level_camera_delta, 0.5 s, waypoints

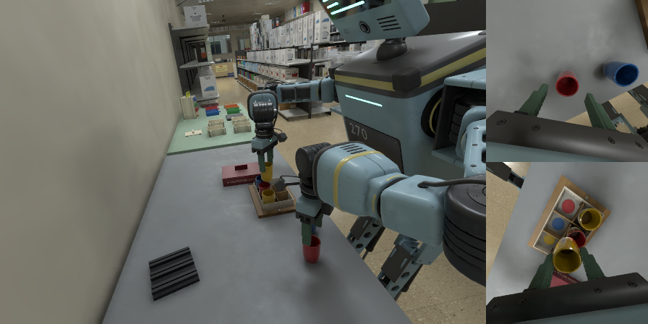R 49 405 804, -1 100 -1, -59 -1 -81, 47. L 138 444 478, -1 100 1, 59 0 81, 68. Base. Camera 546, -4 43 90, 99 10 0

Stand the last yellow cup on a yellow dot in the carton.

R537502543500500499494 L500500500
